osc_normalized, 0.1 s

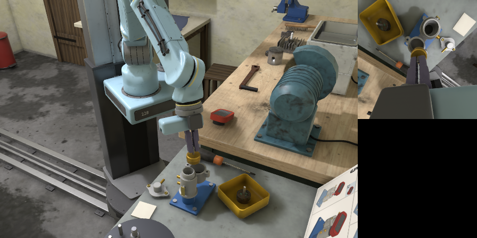R 631 -116 138, 30 -6 -95, -21 -98 -1, 4. Base. Camera 1163 -471 652, -72 42 -56, 52 85 -2

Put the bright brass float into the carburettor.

[0.030, 0.008, -0.005, 0.001, -0.003, 0.007, 1.00, 0.000, 0.000, 0.000]
